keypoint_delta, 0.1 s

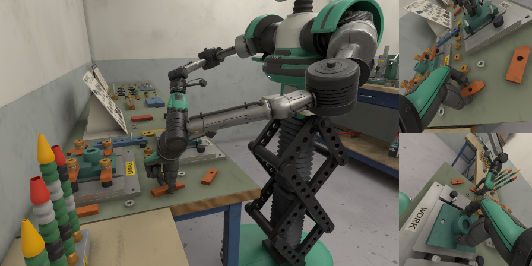R -73 296 891, -7 100 -5, 13 -4 -99, 58, tips 15 10 125, 23 83 126, 6 83 126, -10 40 66, -21 39 60. L -94 365 595, 0 100 0, 53 0 -85, 21, tips 15 -28 125, 24 -63 126, 7 -64 125, -10 -41 58, -21 -40 52. Base. Camera 381, 0 33 94, 100 1 0

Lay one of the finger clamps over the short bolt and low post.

R499481504499501505500501496t500500500i500500500m500501500r500500500l500500500 L499477500492501513508501488t502480493i498511497m499509496r500499498l500499499 B500500500
